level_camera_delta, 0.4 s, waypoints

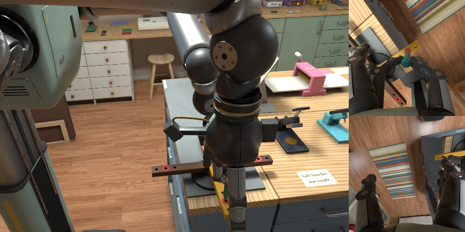R 78 340 306, 0 100 -1, -2 1 100, 126, tips 0 -75 145, 23 74 147, 0 74 147, -23 74 147. L 130 528 520, 24 97 -8, -52 6 -85, 7, tips 0 12 144, 23 -78 145, 0 -12 146, -23 -79 145. Base. Camera 1544, -1 54 84, 100 2 0

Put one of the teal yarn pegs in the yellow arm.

R500500500i500500500 L501508498502500499493t500473484i500500500m500544467r500500500 B500500500
